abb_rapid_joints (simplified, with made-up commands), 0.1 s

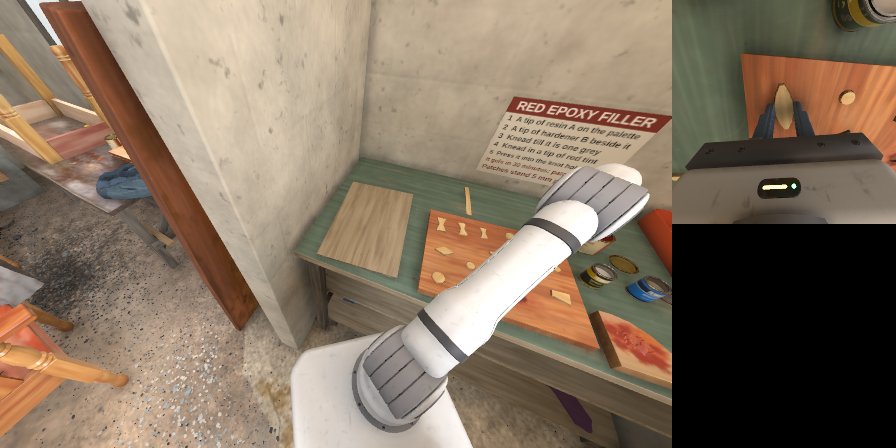R joints 69 51 65 0 64 -134, 309 -636 36, 0 0 -100, -91 41 0, 26. Torso joints 415. Base. Camera 2 134 627, 67 -14 -73, -21 -98 0
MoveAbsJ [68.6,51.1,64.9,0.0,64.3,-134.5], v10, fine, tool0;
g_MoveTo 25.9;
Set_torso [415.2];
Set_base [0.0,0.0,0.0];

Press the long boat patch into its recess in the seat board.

g_MoveTo 40.9;
Set_base [-0.1,0.0,0.0];
